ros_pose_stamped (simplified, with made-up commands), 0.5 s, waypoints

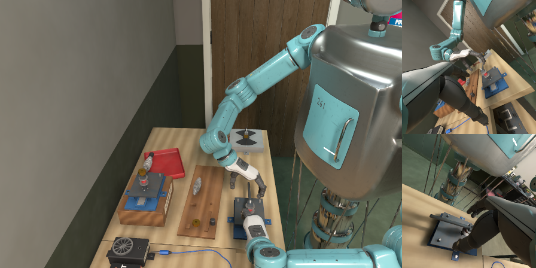R 337 -61 115, -4 -7 -100, -79 61 0, 79, tips 16 0 124, 24 93 126, 6 94 125. L 403 138 131, -6 -44 -90, 11 89 -44, 96, tips 15 12 123, 24 -105 124, 6 -106 125. Base. Camera 657 649 825, -20 -82 -53, -97 25 -3
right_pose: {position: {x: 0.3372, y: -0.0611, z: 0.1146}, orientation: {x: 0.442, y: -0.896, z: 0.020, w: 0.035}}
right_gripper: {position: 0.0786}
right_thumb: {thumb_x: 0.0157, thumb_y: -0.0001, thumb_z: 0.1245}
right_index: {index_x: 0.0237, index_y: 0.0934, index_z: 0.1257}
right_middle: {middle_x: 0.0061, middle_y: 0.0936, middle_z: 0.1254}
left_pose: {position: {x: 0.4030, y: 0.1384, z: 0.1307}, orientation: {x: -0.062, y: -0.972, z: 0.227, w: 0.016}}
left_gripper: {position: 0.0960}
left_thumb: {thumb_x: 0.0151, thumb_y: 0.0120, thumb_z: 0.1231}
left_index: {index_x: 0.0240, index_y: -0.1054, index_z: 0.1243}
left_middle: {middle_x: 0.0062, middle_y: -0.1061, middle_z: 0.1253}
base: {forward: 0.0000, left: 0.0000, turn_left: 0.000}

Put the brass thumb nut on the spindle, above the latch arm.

right_pose: {position: {x: 0.3864, y: -0.0578, z: 0.1319}, orientation: {x: 0.268, y: -0.963, z: 0.004, w: -0.010}}
right_gripper: {position: 0.0391}
right_thumb: {thumb_x: 0.0148, thumb_y: 0.0207, thumb_z: 0.1246}
right_index: {index_x: 0.0236, index_y: 0.0727, index_z: 0.1257}
right_middle: {middle_x: 0.0060, middle_y: 0.0714, middle_z: 0.1255}
left_pose: {position: {x: 0.4030, y: 0.1384, z: 0.1306}, orientation: {x: -0.062, y: -0.972, z: 0.227, w: 0.016}}
left_thumb: {thumb_x: 0.0151, thumb_y: 0.0119, thumb_z: 0.1231}
left_index: {index_x: 0.0232, index_y: -0.1056, index_z: 0.1243}
